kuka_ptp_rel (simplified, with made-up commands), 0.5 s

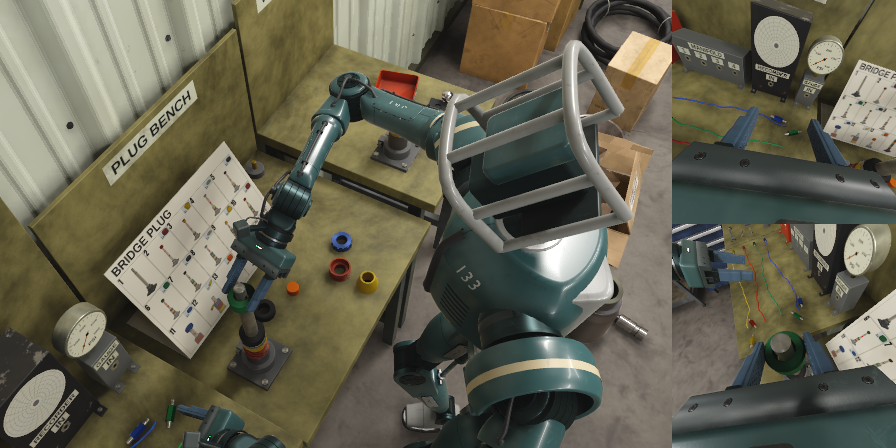R joints 76 47 -83 118 58 -45 -151, 497 -45 312, 51 59 -63, 76 -65 0, 52. L joints 49 54 -59 105 -143 36 35, 601 194 279, 80 -37 -46, -42 -91 1, 69. Torso joints 453. Base. Camera 324 502 1299, -1 -58 -81, -100 3 -1

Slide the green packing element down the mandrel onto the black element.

R: PTP_REL {A1 -9.62, A2 -1.58, A3 -3.31, A4 -4.73, A5 -11.71, A6 7.35, A7 1.64}
R: GRIP(46.7)
L: PTP_REL {A1 0.07, A2 -0.06, A3 -0.05, A4 -0.17, A5 0.14, A6 -0.05, A7 -0.12}
